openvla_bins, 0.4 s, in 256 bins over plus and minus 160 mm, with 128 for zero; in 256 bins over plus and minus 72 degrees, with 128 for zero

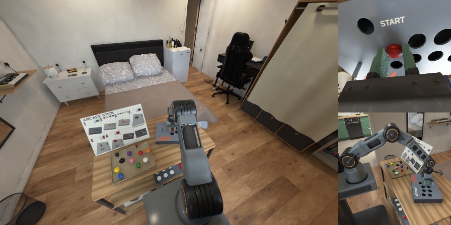R 27 133 962, 0 74 67, 100 -2 2, 30. Base. Camera 817, 0 -74 -67

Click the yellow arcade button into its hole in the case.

104 118 92 128 128 128 81 128 128 128
